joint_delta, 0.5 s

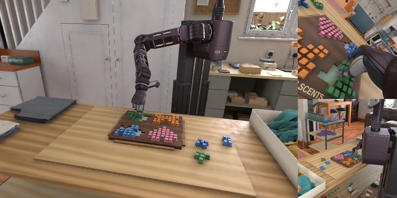R joints 105 131 -136 107 40 -28 41, 186 -535 59, 0 0 -100, 82 -58 0, 16, tips 12 20 104, 13 58 105, 6 38 53, -9 36 47, -18 35 43. Torso joints 753. Base. Camera 913 -838 444, -84 40 -36, 41 91 3

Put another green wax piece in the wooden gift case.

R534509473482479506508485t501513497i501488497m500500500r500500500l500500500 B500500500
